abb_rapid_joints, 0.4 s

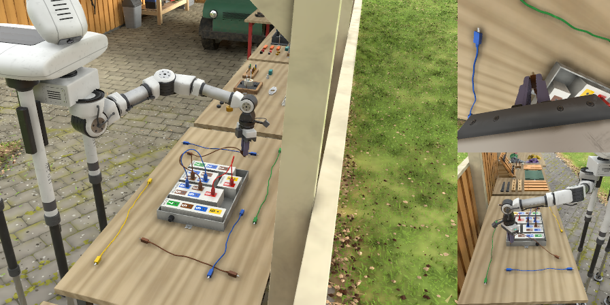R joints -66 102 107 70 71 81 -38, 763 335 98, -3 -2 -100, 61 -79 0, 12. Torso joints 683. Base. Camera 1152 -1315 1026, -24 84 -48, 96 28 2
MoveAbsJ [-66.1,102.3,106.7,70.3,71.3,80.6,-38.1], vmax, fine, tool0;
g_MoveTo 11.7;
Set_torso [682.6];
Set_base [0.0,0.0,0.0];

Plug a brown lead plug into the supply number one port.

MoveAbsJ [-62.4,100.5,106.1,63.0,61.3,93.1,-44.1], vmax, fine, tool0;
g_MoveTo 0.0;
Set_base [0.0,0.1,0.0];
